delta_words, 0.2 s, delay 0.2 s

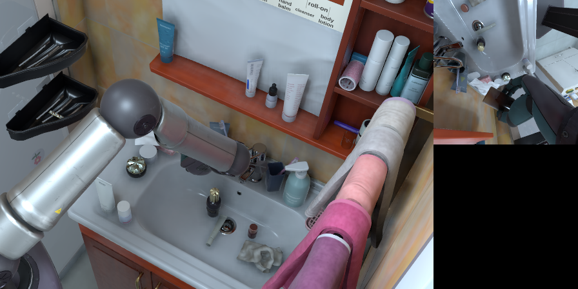R 4 1161 869, -21 27 94, -39 86 -34, 36, tips 15 21 124, 24 72 125, 6 72 125, -10 42 56, -22 41 51. Camera 1542, 3 80 60, 100 -4 0

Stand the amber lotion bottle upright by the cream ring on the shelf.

R left 14 up 59 away 45 tipnear 1 cw 9 tipleft 19 close 15t502522494i499489497m499487496r500500500l501499501
